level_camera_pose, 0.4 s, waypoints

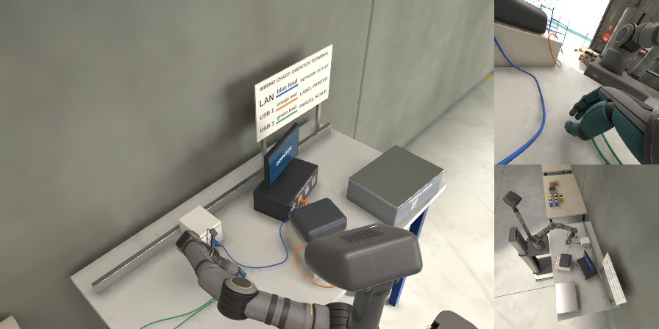R -79 1191 861, 31 92 24, 77 -10 -63, 11, tips 13 28 103, 17 51 104, 3 54 104. Base. Camera 1219, -3 64 77, 100 4 0
R480798465531592524577490437011t500500500i500500500m500500500 B500500500

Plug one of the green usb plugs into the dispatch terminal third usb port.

R478801462531592524577490437020t499495502i501505501m500502501
